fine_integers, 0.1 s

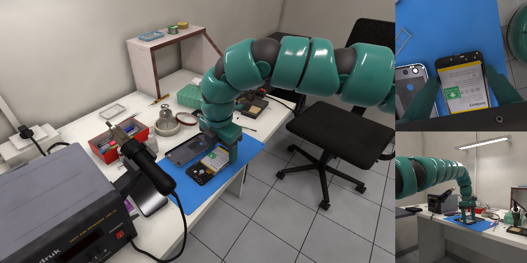R 514 353 24, 10 -12 -99, -78 -63 0, 69. Camera 75 454 472, 77 -6 -64, -9 -100 -2
51425,35342,2450,27657,-13267,2228,6896

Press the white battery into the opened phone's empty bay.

51534,35278,2372,27650,-13280,2215,6896
